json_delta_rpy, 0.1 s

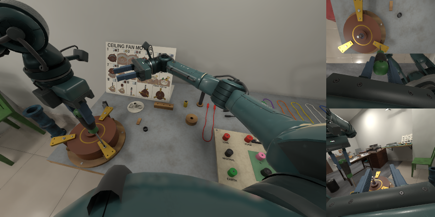R 578 5 253, -14 99 0, 99 14 1, 48. L 382 111 251, 0 0 -100, -69 -73 0, 32. Base. Head -18 46. Camera 106 -25 507, 66 -22 -72, -32 -95 0

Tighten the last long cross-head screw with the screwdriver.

{"left": {"grip": 0.00}}
